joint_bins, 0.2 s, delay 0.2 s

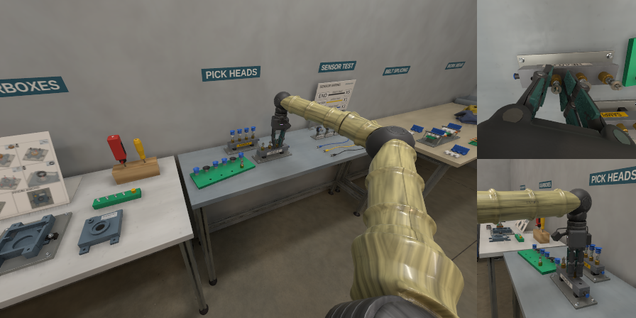R joints 105 65 76 70 -84 -92 30, 796 -678 949, 0 0 -100, 43 90 0, 24. Torso joints 555. Camera 128 -45 1424, 72 -41 -55, -50 -87 0

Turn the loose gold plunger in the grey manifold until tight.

128 128 128 128 127 128 49 55 129
